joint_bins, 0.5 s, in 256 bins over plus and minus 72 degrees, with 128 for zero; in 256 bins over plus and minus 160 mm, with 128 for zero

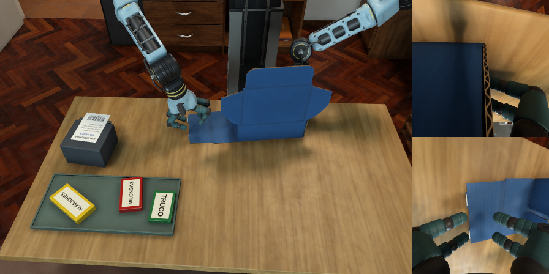R joints 77 51 -106 85 101 -56 -68, 483 -225 22, -3 30 -95, -10 95 30, 36, tips 19 -26 111, 19 26 111, -19 26 111, -19 -26 111. L joints 82 29 -122 108 41 -63 17, 452 101 8, 43 3 -90, -10 99 -1, 7, tips 19 12 108, 19 -11 108, -19 -12 107, -19 11 107. Torso joints 715. Base. Camera 1279 -147 802, -69 -4 -73, -3 100 -2

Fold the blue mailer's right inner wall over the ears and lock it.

124 123 127 123 124 130 130 83 128 128 128 128 128 128 128 128 128 128 128 128 128 128 128 128 128 128 128 10 128 128 128 128 128 128 128 128 128 128 128 128 128 128 128 128
